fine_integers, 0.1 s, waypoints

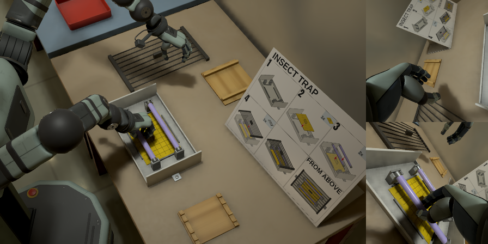R 429 89 47, -1 0 -100, 79 61 -1, 13, tips 13 24 105, 18 50 106, 3 50 105, -11 50 102. L 533 303 151, 0 0 -100, -100 7 0, 41, tips 12 -13 105, 18 -66 105, 3 -66 105, -11 -66 102. Base. Camera 565 -700 1204, 0 58 -81, 100 1 0
42854,8912,4657,-13859,-28091,96,1341,1318,2379,10475,1786,4991,10627,327,4969,10536,-1096,4970,10233,53312,30333,15145,21448,-22905,-46,4051,1244,-1264,10463,1774,-6576,10510,344,-6573,10500,-1058,-6613,10231,0,0,0

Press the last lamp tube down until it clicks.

42882,8926,4583,-13712,-28175,105,1107,1216,2289,10443,1771,4588,10568,327,4635,10532,-1095,4537,10230,53284,30346,15137,21444,-22904,-52,4104,1269,-1197,10473,1771,-6583,10507,348,-6643,10522,-1055,-6630,10232,10,-23,5
